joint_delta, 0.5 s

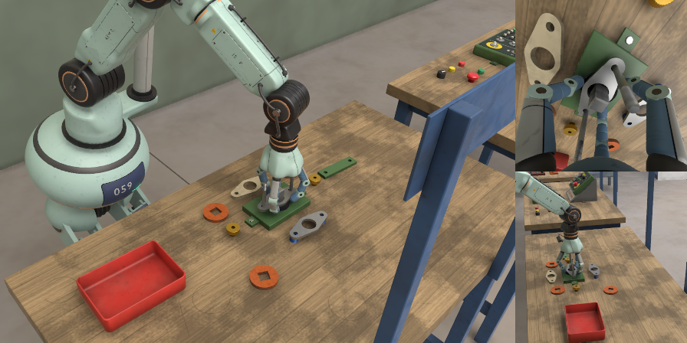R joints -10 23 96 -2 50 19, 486 89 32, 0 1 -100, 99 -14 0, 53, tips 0 -37 147, 28 18 146, -28 18 146. Torso joints 190. Base. Camera 971 -649 791, -47 63 -61, 78 62 5

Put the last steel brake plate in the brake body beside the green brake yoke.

R499490499500509501482t500513497i493489497m508489497 B500500500
